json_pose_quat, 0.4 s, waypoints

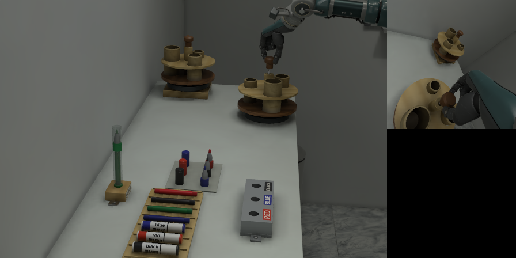R 507 -614 195, 1 -1 -100, 71 -71 1, 15, tips 15 27 124, 15 70 125, 6 45 63, -10 43 56, -22 41 51. Base. Camera 496 1391 723, 12 -92 -36, -99 -13 2
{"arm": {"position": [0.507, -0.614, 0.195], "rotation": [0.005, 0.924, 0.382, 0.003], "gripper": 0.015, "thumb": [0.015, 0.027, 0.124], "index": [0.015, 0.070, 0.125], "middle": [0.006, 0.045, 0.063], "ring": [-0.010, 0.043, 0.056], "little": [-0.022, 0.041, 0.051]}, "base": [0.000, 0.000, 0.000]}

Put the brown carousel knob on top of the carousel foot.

{"arm": {"position": [0.507, -0.615, 0.188], "gripper": 0.000, "thumb": [0.016, 0.044, 0.120], "index": [0.017, 0.053, 0.121], "middle": [0.006, 0.044, 0.063], "ring": [-0.010, 0.042, 0.056], "little": [-0.021, 0.041, 0.051]}}
